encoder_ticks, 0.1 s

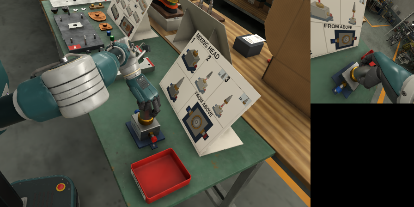R joints 117 12 -117 95 86 -91 129, 556 -5 124, 1 1 -100, 62 -78 0, 32, tips 12 24 124, 24 69 125, 6 74 125, -10 43 56, -22 42 51. Torso joints 580. Camera 420 -575 723, 20 69 -70, 98 -21 7
3383,2179,717,3128,3028,1014,3519,32,12,24,124,24,69,125,6,74,125,-10,43,56,-22,42,51,580

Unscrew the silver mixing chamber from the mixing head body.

3388,2214,718,3179,2979,1062,3444,17,10,53,114,23,58,121,6,59,120,-10,43,56,-22,42,51,580
